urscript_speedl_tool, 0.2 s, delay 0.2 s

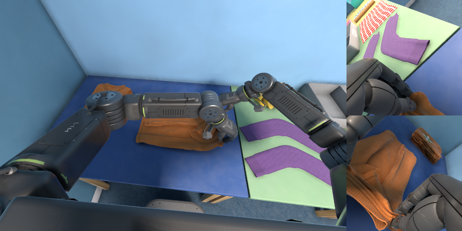R 211 512 383, -4 100 1, -99 -5 16, 0, tips 13 31 105, 17 43 106, 3 42 105, -11 39 103, -23 39 92. L 192 513 249, -4 100 1, -99 -4 15, 0, tips 13 -34 105, 18 -47 106, 6 -47 107, -10 -39 102, -23 -41 92. Base. Head 5 54. Camera 1380, 0 81 58, 100 0 0

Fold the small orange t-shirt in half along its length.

speedl(in_tool([0.001, 0.053, -0.064, 0.03, 0.00, 0.05]), a=5) # right
rq_move(255) # right
set_thumb([0.000, 0.000, 0.000]) # right
set_index([0.000, 0.000, 0.000]) # right
set_middle([0.000, 0.000, 0.000]) # right
set_ring([0.000, 0.000, 0.000]) # right
set_little([0.000, 0.000, 0.000]) # right
speedl(in_tool([0.000, 0.053, -0.065, 0.04, 0.00, -0.04]), a=5) # left
rq_move(255) # left
set_thumb([0.000, 0.000, 0.000]) # left
set_index([0.000, 0.000, 0.000]) # left
set_middle([0.000, 0.000, 0.000]) # left
set_ring([0.000, 0.000, 0.000]) # left
set_little([0.000, 0.000, 0.000]) # left
set_base([0.000, 0.000, 0.00])
set_head([0.00, 0.00])
